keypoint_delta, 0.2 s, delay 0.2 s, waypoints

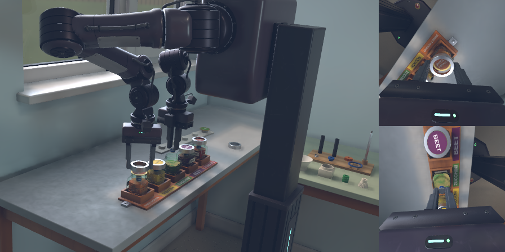R -9 477 1325, 0 100 1, 87 0 -49, 15. L -101 486 1160, 0 100 0, -99 0 -13, 55. Base. Camera 1421, 3 29 96, 100 -9 0

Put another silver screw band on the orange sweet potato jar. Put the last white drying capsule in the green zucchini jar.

R500500501505501498497500502 L500500501509500502489500499 B500500500
